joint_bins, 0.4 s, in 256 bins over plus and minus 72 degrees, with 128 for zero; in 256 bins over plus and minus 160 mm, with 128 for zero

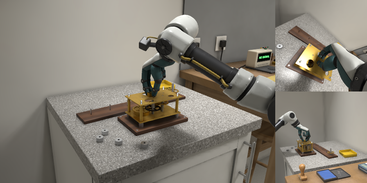R joints 17 15 101 -4 -86 30, 507 -362 973, 0 0 -100, 86 -51 0, 9, tips 15 38 123, 23 62 125, 6 62 124, -10 41 58, -21 41 53. Torso joints 440. Base. Camera 198 306 1227, 45 -83 -32, -88 -48 0

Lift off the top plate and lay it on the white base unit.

130 129 131 129 124 127 0 128 128 128 128 128 128 128 127 128 128 129 126 128 129 127 128 128 128 128
